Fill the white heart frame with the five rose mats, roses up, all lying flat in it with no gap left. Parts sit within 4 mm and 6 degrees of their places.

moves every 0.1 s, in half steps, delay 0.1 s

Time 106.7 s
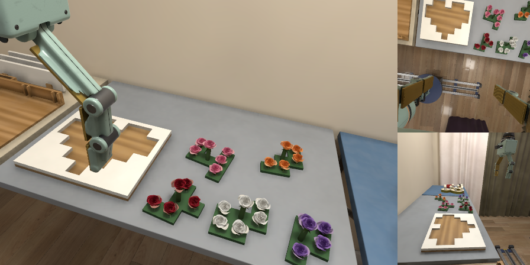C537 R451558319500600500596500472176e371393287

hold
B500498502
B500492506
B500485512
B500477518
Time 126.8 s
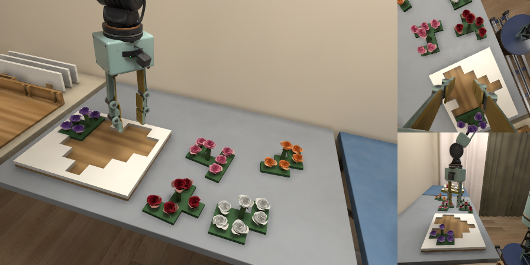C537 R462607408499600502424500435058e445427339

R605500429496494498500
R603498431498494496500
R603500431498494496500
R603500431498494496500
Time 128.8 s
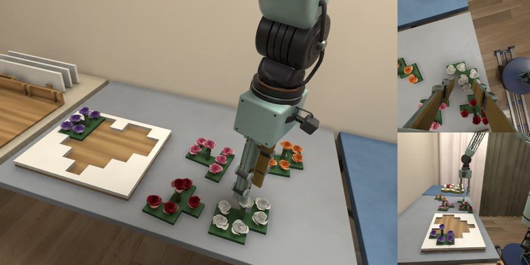C537 R539610357500600500436500423058e496426310

R500508500
R500518500
R500536500
R500546500
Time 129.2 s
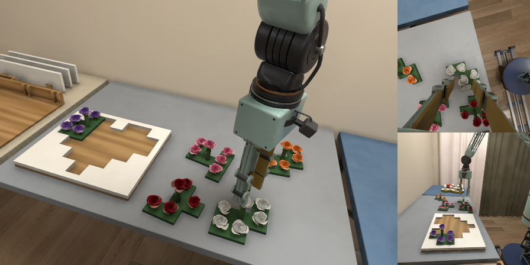C537 R539613357500600500436500423058e496427310

R500548500
R500540500
R500528500
R502516500
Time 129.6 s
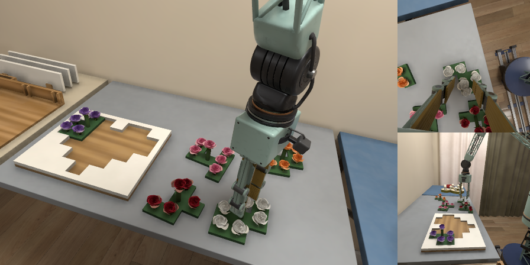C537 R539621356500600500436500423058e500434314

hold
hold
hold
R498500500500500500477
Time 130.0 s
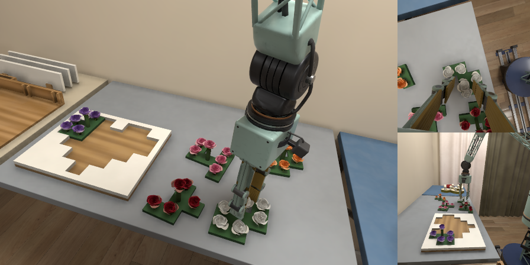C537 R539623356500600500436500423058e501435315

hold
hold
hold
R500498500
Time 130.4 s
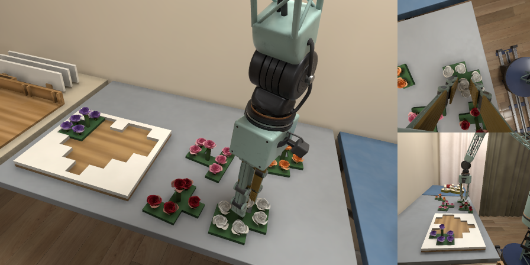C537 R539623356500600500436500423038e501435315

R500490500
R500478500
R500456500
R500438500
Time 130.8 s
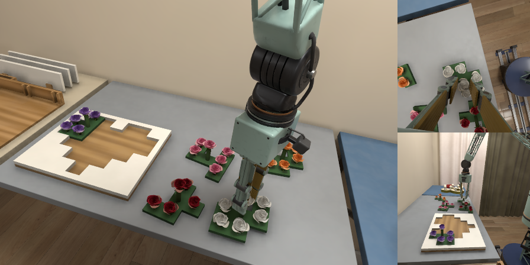C537 R539620356500600500436500423038e500434314

R500432500
R502440500
R500458500
R500474500
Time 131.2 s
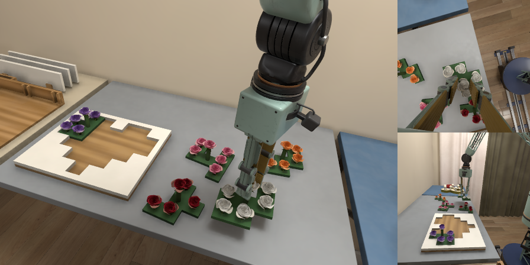C537 R539607356500600500436500423038e495425309

hold
hold
hold
hold
R496486504500498500500
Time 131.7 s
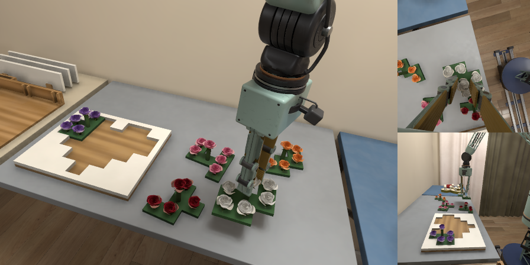C537 R539605356500600500436500423038e494423307

R487470511500494500500
R469452527500482500500
R450446545500470500500
R428462564498458500500
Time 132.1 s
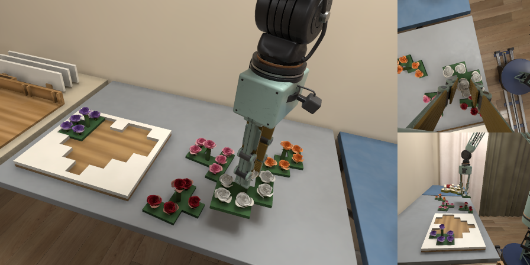C537 R536599359500600501441501419038e489419307

R414484577498450502500
R404500584500446502500
R401502587502444502500
R399500589502442502500
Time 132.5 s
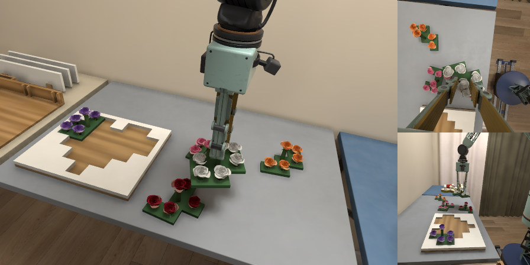C537 R518594375501600499473499404038e476417315

R399500589502442504500
R401500587502444504500
R401500589502444504500
R401502589502444504500
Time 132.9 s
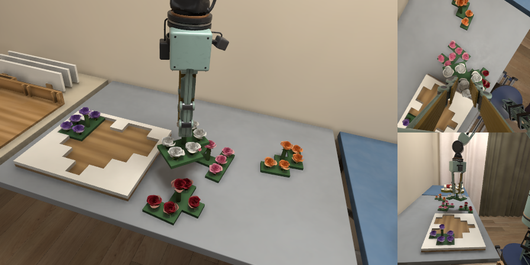C537 R496594394501600499516498401038e462420325

R401502589502444504500
R403498587504444504500
R406502582504446504500
R423510568502454502500
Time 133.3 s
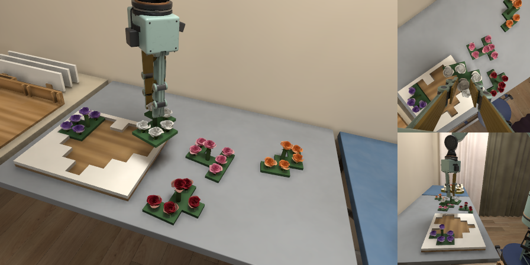C537 R477594411501600498552498414038e449425335

R441518554502466502500
R463536532504480504500
R484546516504490504500
R496540504
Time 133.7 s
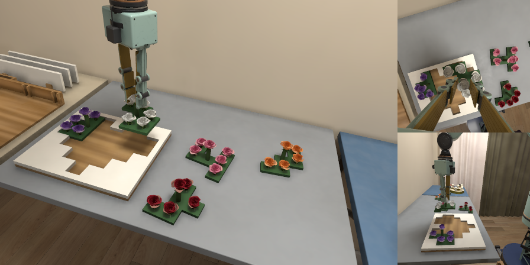C537 R461598425501600498576498435038e441431343

R500526502
R502510500
hold
hold
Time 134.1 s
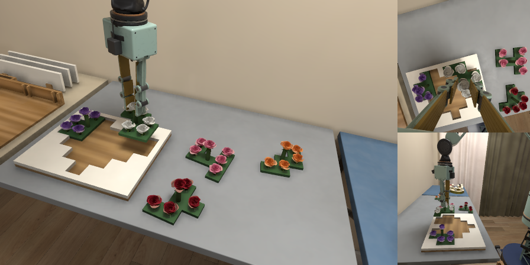C537 R460604425500600500577500436038e442435346

hold
R500508500
R500518500
R500532500
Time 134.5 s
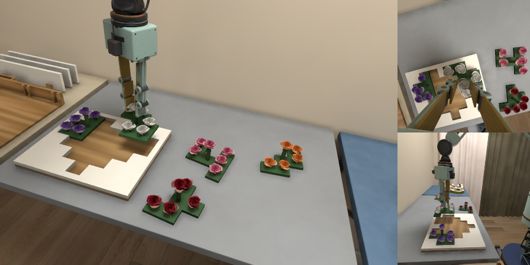C537 R460605425500600500577500436038e442435346

R500540500
R500542500
R500540500
R500534500
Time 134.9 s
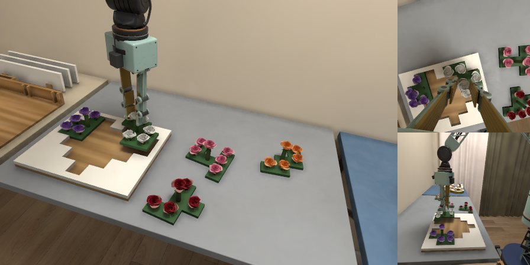C537 R460614425500600499577500436038e443440349

R500530500
R500520498
R500514500
R500510500
